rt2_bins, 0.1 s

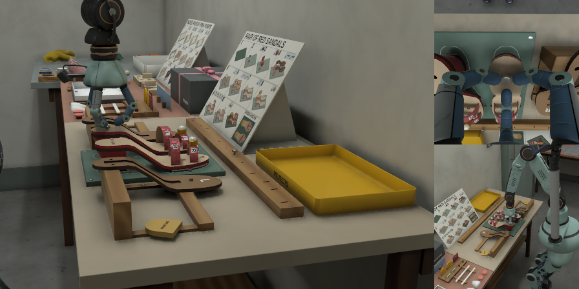R 298 76 84, 0 0 -100, 50 87 0, 23, tips 0 -18 133, 16 9 133, -19 10 134. Base. Camera 191 -1159 377, 27 92 -27, 96 -28 1

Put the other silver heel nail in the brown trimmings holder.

0 128 128 128 128 128 128 219 128 128 128 128 128 128 128 128 128 128 128 128
